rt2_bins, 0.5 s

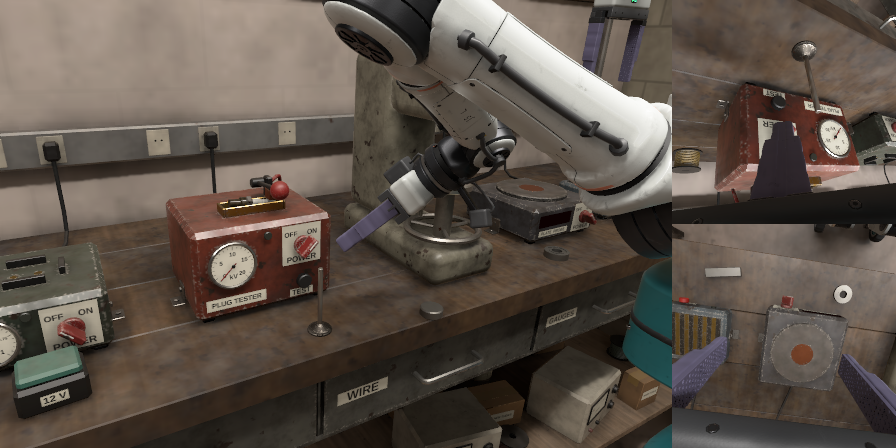R 526 -363 1276, 0 0 -100, 0 100 0, 128. L 437 350 1044, 59 41 -70, -57 82 1, 0. Camera -149 705 1332, 81 -46 -36, -49 -87 3

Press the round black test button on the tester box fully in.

0 128 128 128 128 128 128 0 121 126 179 119 138 95 95
